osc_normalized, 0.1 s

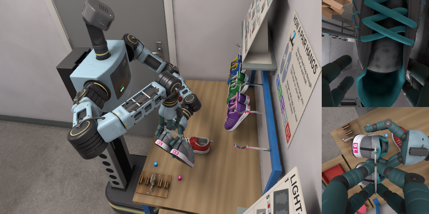R 396 -216 1155, -6 8 -99, 41 91 4, 0, tips 19 -5 131, 19 7 130, -19 7 130, -19 -6 130. L 358 -202 1036, -43 -86 -27, 90 -43 -9, 69, tips 18 42 131, 19 -42 131, -19 -42 131, -19 42 131. Base. Camera 581 -820 1835, -25 70 -67, 97 23 -12

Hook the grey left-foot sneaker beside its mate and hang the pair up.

[0.000, 0.000, 0.000, 0.000, 0.000, 0.000, 1.00, 0.000, 0.000, 0.000, 0.000, 0.000, 0.000, 0.000, 0.000, 0.000, 0.000, 0.000, 0.000, 0.005, 0.009, 0.001, 0.000, 0.000, 0.000, -0.22, 0.000, 0.000, 0.000, 0.000, 0.000, 0.000, 0.000, 0.000, 0.000, 0.000, 0.000, 0.000, 0.000, 0.000, 0.000]
